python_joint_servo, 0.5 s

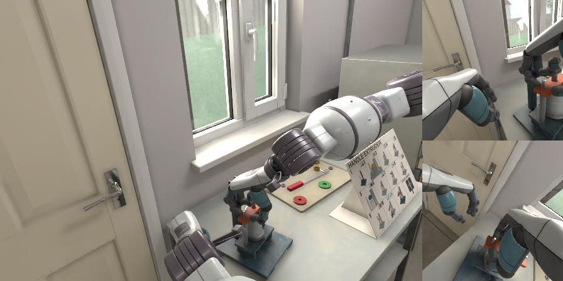R joints 73 52 -69 108 29 -75 79, 728 -252 142, 2 4 -100, 94 -34 1, 11, tips 24 36 133, 26 79 135, 9 56 79. L joints 67 13 -53 70 63 -37 1, 834 -164 116, 0 -48 -88, -79 54 -30, 20, tips 22 -38 153, 30 -78 154, 6 -78 155. Torso joints 490. Base. Camera 575 329 663, 34 -84 -42, -94 -33 -9
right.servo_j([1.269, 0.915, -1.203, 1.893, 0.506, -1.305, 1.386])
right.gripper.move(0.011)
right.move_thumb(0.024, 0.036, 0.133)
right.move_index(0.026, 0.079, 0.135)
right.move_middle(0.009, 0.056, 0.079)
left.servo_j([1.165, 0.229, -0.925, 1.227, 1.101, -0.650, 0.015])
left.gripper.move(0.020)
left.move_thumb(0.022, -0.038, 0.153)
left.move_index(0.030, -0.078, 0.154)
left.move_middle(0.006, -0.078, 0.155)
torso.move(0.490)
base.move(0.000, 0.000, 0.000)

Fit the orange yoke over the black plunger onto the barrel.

right.servo_j([1.269, 0.914, -1.203, 1.892, 0.506, -1.306, 1.385])
right.gripper.move(0.015)
right.move_thumb(0.024, 0.033, 0.133)
right.move_index(0.026, 0.081, 0.136)
right.move_middle(0.009, 0.055, 0.079)
left.move_middle(0.005, -0.078, 0.154)
